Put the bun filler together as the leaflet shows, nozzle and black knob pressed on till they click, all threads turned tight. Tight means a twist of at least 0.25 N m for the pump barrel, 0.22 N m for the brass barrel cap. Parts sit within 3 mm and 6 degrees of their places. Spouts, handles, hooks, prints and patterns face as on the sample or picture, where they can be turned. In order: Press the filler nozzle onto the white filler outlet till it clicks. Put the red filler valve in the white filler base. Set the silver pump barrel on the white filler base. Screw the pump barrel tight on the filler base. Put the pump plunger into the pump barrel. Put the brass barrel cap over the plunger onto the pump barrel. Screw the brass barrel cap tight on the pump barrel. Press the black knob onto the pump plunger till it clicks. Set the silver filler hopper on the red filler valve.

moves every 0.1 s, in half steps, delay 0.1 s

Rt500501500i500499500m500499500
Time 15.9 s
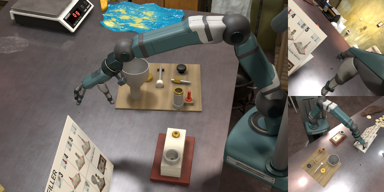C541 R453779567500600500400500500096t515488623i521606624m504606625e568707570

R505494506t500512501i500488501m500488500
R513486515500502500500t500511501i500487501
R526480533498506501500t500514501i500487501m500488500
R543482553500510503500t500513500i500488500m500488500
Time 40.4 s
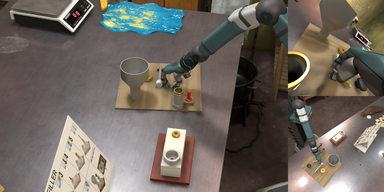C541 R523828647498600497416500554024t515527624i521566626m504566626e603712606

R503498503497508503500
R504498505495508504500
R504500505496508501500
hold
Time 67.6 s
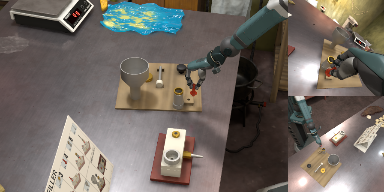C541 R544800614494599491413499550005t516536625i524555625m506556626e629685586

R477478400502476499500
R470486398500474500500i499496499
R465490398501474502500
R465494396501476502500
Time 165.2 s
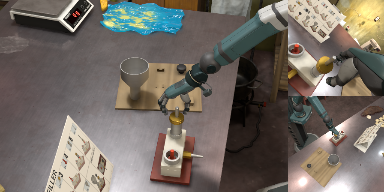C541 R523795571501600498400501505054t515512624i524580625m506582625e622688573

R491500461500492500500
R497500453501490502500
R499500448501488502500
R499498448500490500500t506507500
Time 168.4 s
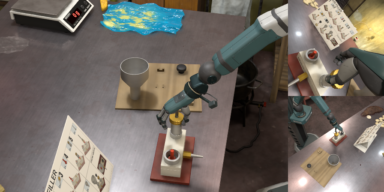C541 R523795555499600509402501478050t520516624i524582625m506582625e620688568

R534500499507488502500t496495500
R527500516507492502500t496494500
R515502531507494502500t497495500
R503500539509496501500
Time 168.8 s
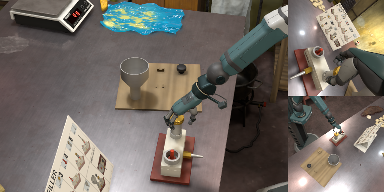C541 R529795556496599515405500470053t516513624i524582625m506582625e625686568

R491502547509498501500
R484502554507500502500m499495499
R484502552508500504500m499492499
R482502546509498503500i499495500m499493499
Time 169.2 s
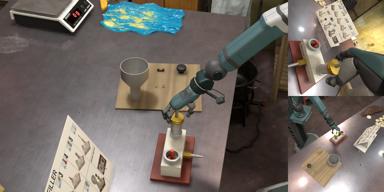C541 R526795567493597521405500468058t515512624i524587625m506583625e624687571

R474502530510494503500i499493500m500498500
R472502512510492503500m500501500
R487500487508486504500i500499500
R508500468510482503500i500501500
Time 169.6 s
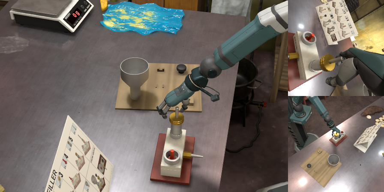C541 R521795570490596526407500464054t515512624i524580625m506581625e621688571

R518500460508480504500
R519500462508482504500
R513500477505488503500
hold
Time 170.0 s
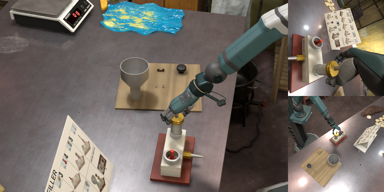C541 R525795563484594531413501452055t515512624i524581625m506582625e623687569

hold
hold
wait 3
Rt500505500i500495500m500496500
hold
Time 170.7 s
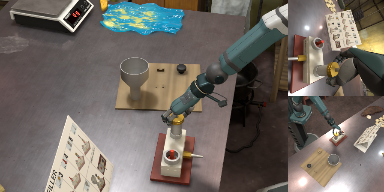C541 R525795562483594531413501451055t515512624i524581625m506582625e624687569

Rt500505500i500495500m500496500
Rt500499500i500495500m500496500
Rt500499500i500501500m500496500
Rt500507499i500497500m500498500
Rt501524496i499490499m500492498
Rt503537490i498482496m500484495
Rt503539487i498480495m500481493
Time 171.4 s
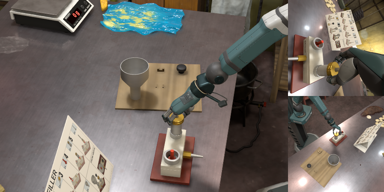C541 R525795562483594531413500451045t515517624i524576625m506576625e624687569

Rt503540486i498478494m500480493
Ri498478495
hold
hold
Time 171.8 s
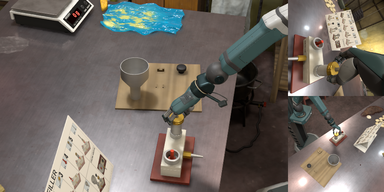C541 R525795563483594531413500451043t515518624i524575625m506575624e624687569

R498500501495508497500
R498498501489514493500
R496498501487518492500
R497498503487518494500
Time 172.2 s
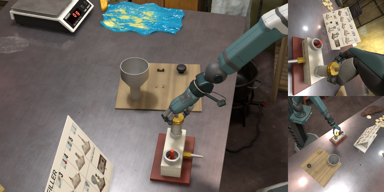C541 R525795562488596527410500457043t514517624i524575625m507575624e623687569

R499498503488518496500
R499498503488518496500
R497498503487518494500t506540486m499481494
R497498503488518496500
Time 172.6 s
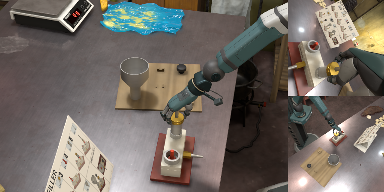C541 R525795563495598517404500471043t514517624i524575625m507575624e622687570

R499498504486518496500
R499498504487520498500
R499498503487518498500
R499498503489516498500
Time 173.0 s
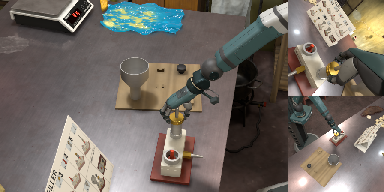C541 R525795563498600509402500483043t515518624i524575626m506575624e622687570

R499498503493512498500
hold
hold
R500498500494508500500
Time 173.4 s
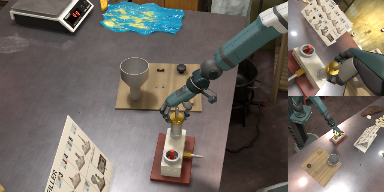C541 R525795563500600505401501489043t516518624i524575626m506575624e622688570

R501498502489516499500
R499498503485520499500
R501498502485520501500
R501498502485520501500
